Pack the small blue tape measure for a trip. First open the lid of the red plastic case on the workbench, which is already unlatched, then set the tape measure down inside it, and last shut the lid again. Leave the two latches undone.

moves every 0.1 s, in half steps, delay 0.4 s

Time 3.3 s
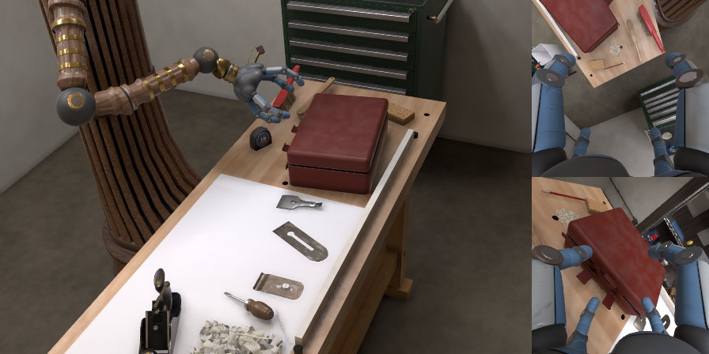C537 R493756681584553490488500401135t500423678i577500679m500577679r423500679e345719635 L557669752500600499401500516196t500610679i610500679m500390679r390500679e454611738

R499500502
R515512496
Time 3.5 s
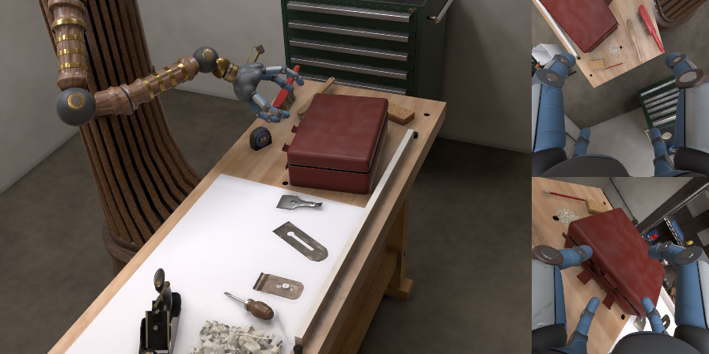C537 R493756681584553489488500401135t500423678i577500679m500577679r423500679e345719635 L557669752500600499401500516196t500610679i610500679m500390679r390500679e454611738

R533526492500498500500
R549536487e540500505
R558538482e547498504
R553524484498498499500e546496503
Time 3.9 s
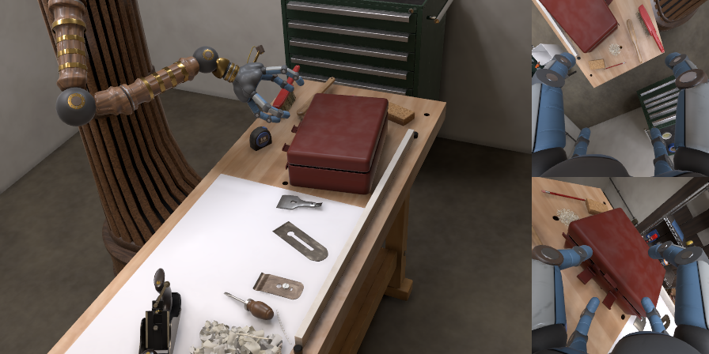C537 R493756681584553489488500401135t500423678i577500679m500577679r423500679e345719635 L557669752500600499401500516196t500610679i610500679m500390679r390500679e454611738

R539504488e536492500
R521476495499500497500e523488494
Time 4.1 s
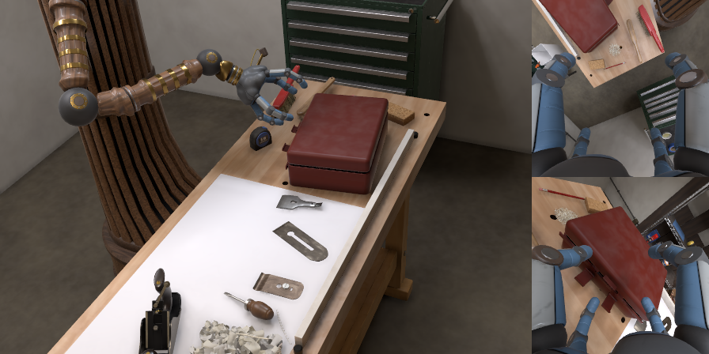C537 R497759680584553490488500401135t500423678i577500679m500577679r423500679e347720636 L557669752500600499401500516196t500610679i610500679m500390679r390500679e454611738

R506450501500500496500e513484488
R502426501501500494500e511478483
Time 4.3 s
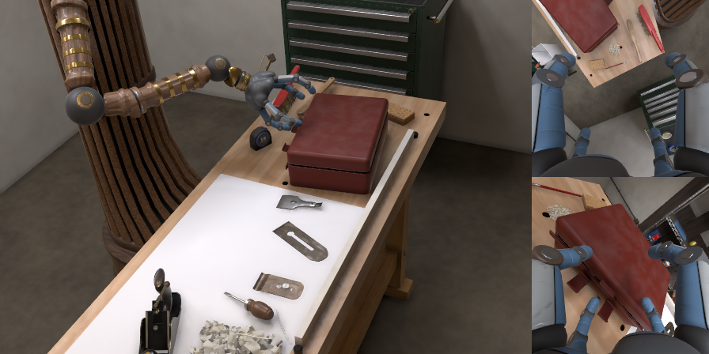C537 R503764678584553490489500401135t500423678i577500679m500577679r423500679e352719637 L557669752500600499401500516196t500610679i610500679m500390679r390500679e454611738

R508410497499500493500r502499500e514472480
R518402496498500490500e524466479
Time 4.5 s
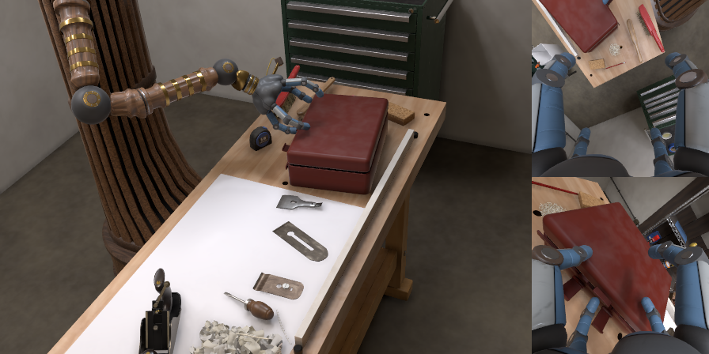C537 R508765676584553491489500401135t500423678i577500679m500577679r423500679e356719637 L558669752500600499401500516196t500610679i610500679m500390679r390500679e454611738

R528398494498500490500r503500500e531462478
R538398492498500490500e538460481
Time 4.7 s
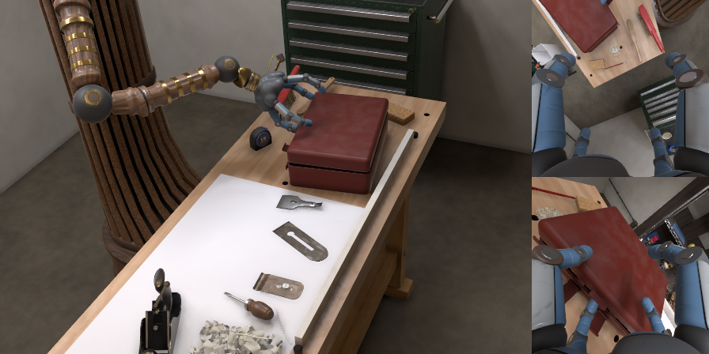C537 R509760676585552491489500401135t500423678i577500679m500577679r421501679e356717635 L557669752500600499401500516196t500610679i610500679m500390679r390500679e454611738

R547402488498500490500r505500500e544460484
R555408485499500488500e548462488
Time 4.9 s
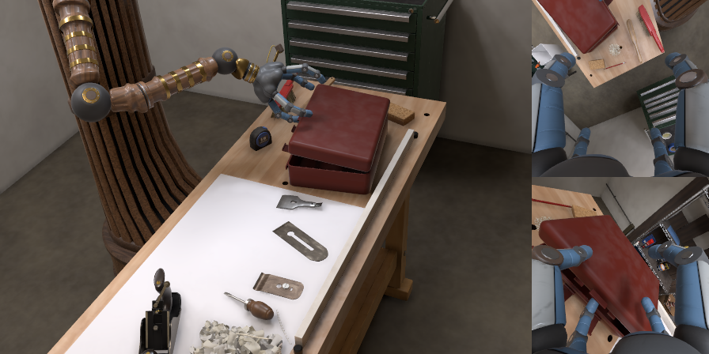C537 R510750675586549491489500401135t500423678i577500679m500577679r421500679e357714633 L557669752500600499401500516196t500610679i610500679m500390679r390500679e454611738

R563416482499500488500r505500501e551464492
R569422479497500487500e555464497
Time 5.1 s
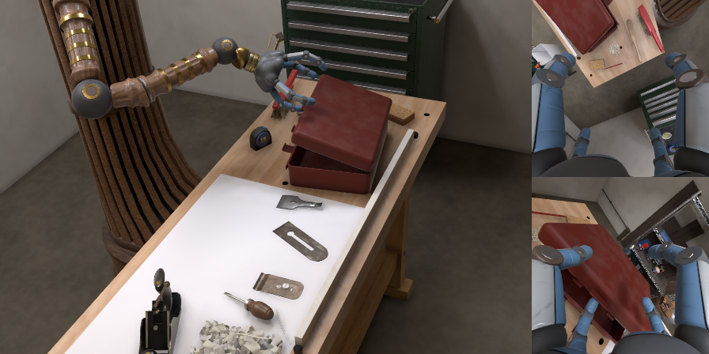C537 R513739674588546491489500401135t500423678i577500679m500577679r420500679e360710631 L557669752500600499401500516196t500610679i610500679m500390679r390500679e454611738

R576430478499500488500e558462500
R585444478500500496500r501501500e571446502
